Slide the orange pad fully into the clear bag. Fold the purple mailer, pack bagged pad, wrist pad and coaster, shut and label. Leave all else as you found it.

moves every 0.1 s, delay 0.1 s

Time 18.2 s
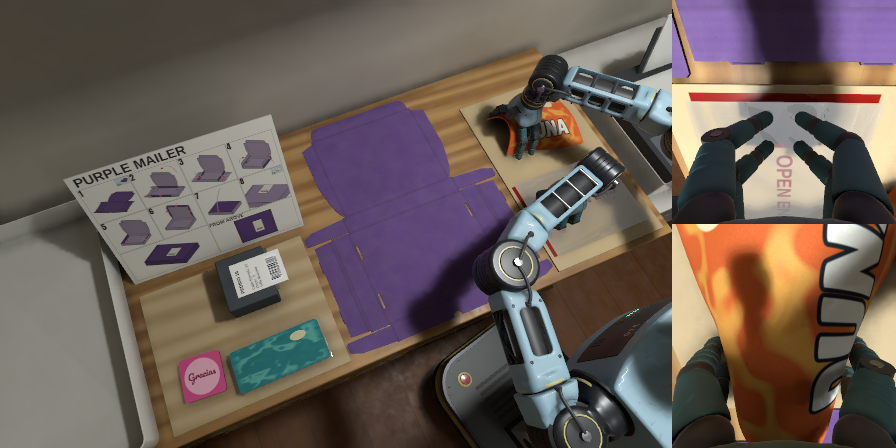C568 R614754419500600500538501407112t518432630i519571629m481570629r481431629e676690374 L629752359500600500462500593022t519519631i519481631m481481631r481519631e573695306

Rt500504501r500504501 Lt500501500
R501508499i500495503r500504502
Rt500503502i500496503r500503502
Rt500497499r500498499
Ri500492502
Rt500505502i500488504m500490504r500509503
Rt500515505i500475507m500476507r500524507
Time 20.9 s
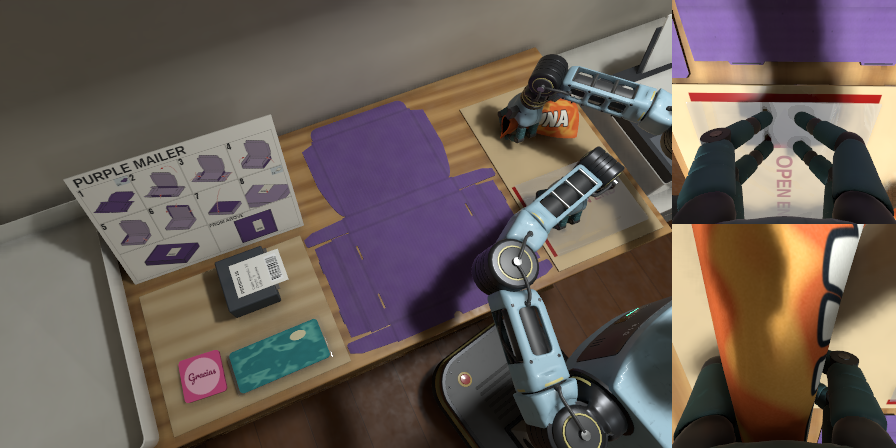C568 R614753419500600501538501407001t518486627i519504624m481508626r481491626e676690374 L629752359500600499462501593021t519518631i519481631m481481631r481518631e573695306

Rt500515495i500484492m500481490r500520490 L500503500t500482492i500528486m500528486r500472486
R501504498m500480489r500521489 L500502500t500487495i500519491m500519491r500481491
Rt500515494i500482491m500479489 L500502499t500509504i500487506m500490505r500512505
Ri500482490r500521488 Lt500508504i500489506m500491505r500509505
R501504498 L500503499t500504502i500496503m500497502r500503502
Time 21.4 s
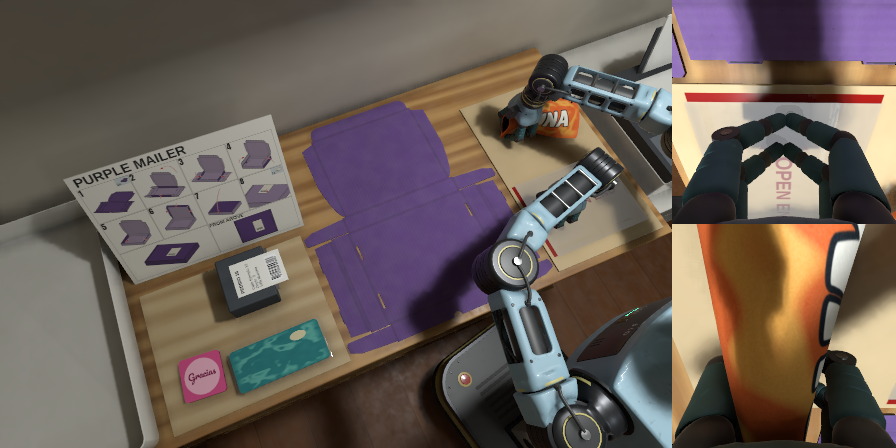C568 R614753419500600501538501407001t518487628i519504626m481508628r481492628e676690373 L629753359500600500462500593000t519509628i519493628m481492628r481507628e574695307

Ri500482490m500479488r500522488 Lt500499500i500505499m500504499r500495499
Lt500496499i500509497m500508497r500491497
Rt500516493 L499504500t500494498i500511495m500510495r500489495
Rm500478487 Lt500488495i500518490m500518490r500482490
L500503499t500485493i500520488m500522487r500479487
